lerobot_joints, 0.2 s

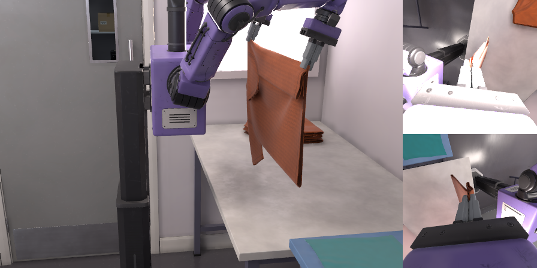R joints 166 35 29 91 27 -143 -10, 397 -283 527, -33 -2 -94, -94 -3 33, 5. L joints 170 -15 -30 94 54 -127 -73, 372 344 527, -33 -1 -94, 94 4 -33, 6. Torso joints 837. Base. Camera -44 -1521 744, 11 94 -31, 99 -11 1
{"right_j1.pos": 165.9, "right_j2.pos": 34.7, "right_j3.pos": 29.0, "right_j4.pos": 90.9, "right_j5.pos": 26.8, "right_j6.pos": -143.4, "right_j7.pos": -10.1, "right_grip.pos": 6, "left_j1.pos": 169.8, "left_j2.pos": -15.0, "left_j3.pos": -29.7, "left_j4.pos": 94.1, "left_j5.pos": 53.6, "left_j6.pos": -126.8, "left_j7.pos": -73.0, "left_grip.pos": 7, "t1.pos": 837.5, "forward.pos": 0.0, "left.pos": 0.0, "turn_left.pos": 0.0}

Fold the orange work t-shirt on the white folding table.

{"right_j1.pos": 166.1, "right_j2.pos": 34.3, "right_j3.pos": 28.7, "right_j4.pos": 90.6, "right_j5.pos": 27.7, "right_j6.pos": -144.0, "right_j7.pos": -9.9, "right_grip.pos": 8, "left_j1.pos": 169.7, "left_j2.pos": -14.8, "left_j3.pos": -29.7, "left_j4.pos": 93.7, "left_j5.pos": 54.0, "left_j6.pos": -128.0, "left_j7.pos": -72.3, "left_grip.pos": 8, "t1.pos": 837.5, "forward.pos": 0.0, "left.pos": 0.0, "turn_left.pos": 0.0}
